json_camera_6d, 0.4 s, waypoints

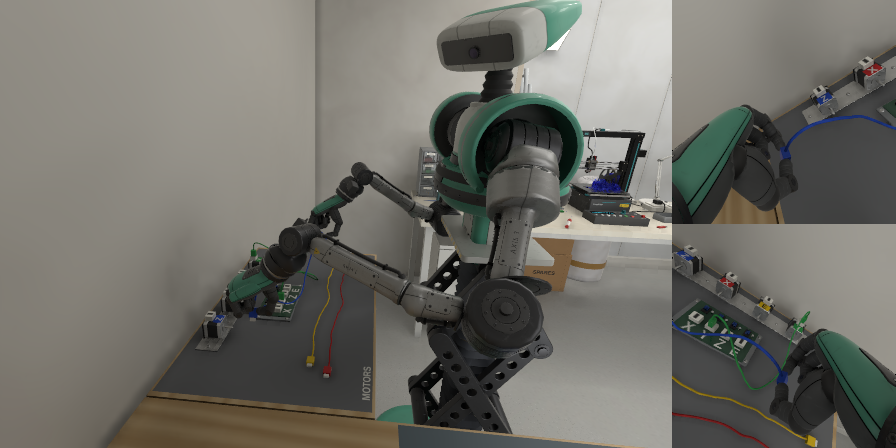R -37 44 1111, -3 97 23, -99 -5 10, 5, tips 18 33 106, 18 59 109, 6 46 63, -10 43 56, -22 42 51. L -167 185 755, -3 89 46, 99 7 -8, 5, tips 18 -33 106, 18 -60 108, 6 -45 63, -10 -43 57, -22 -42 51. Base. Camera 562, 2 -94 -34
{"right": {"position": [-0.037, 0.044, 1.111], "rotation": [-0.109, 0.222, -0.969, -0.994, -0.051, 0.100], "gripper": 0.005, "thumb": [0.018, 0.033, 0.106], "index": [0.018, 0.059, 0.109], "middle": [0.006, 0.046, 0.063], "ring": [-0.010, 0.043, 0.056], "little": [-0.022, 0.042, 0.051]}, "left": {"position": [-0.167, 0.185, 0.755], "rotation": [0.106, -0.450, 0.887, 0.994, 0.071, -0.082], "gripper": 0.005, "thumb": [0.018, -0.033, 0.106], "index": [0.018, -0.060, 0.108], "middle": [0.006, -0.045, 0.063], "ring": [-0.010, -0.043, 0.057], "little": [-0.022, -0.042, 0.051]}, "base": [0.000, 0.000, 0.000]}

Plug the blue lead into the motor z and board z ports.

{"right": {"position": [-0.090, 0.074, 1.087], "rotation": [-0.090, -0.097, -0.991, -0.994, -0.057, 0.096], "gripper": 0.000, "thumb": [0.019, 0.040, 0.102], "index": [0.020, 0.049, 0.103], "middle": [0.006, 0.046, 0.063], "ring": [-0.010, 0.042, 0.056], "little": [-0.022, 0.042, 0.051]}, "left": {"position": [-0.229, 0.177, 0.783], "rotation": [0.097, -0.704, 0.704, 0.995, 0.068, -0.069], "gripper": 0.000, "thumb": [0.019, -0.041, 0.102], "index": [0.020, -0.051, 0.103], "middle": [0.006, -0.045, 0.063], "ring": [-0.011, -0.043, 0.056], "little": [-0.021, -0.042, 0.051]}, "base": [0.000, 0.000, 0.000]}
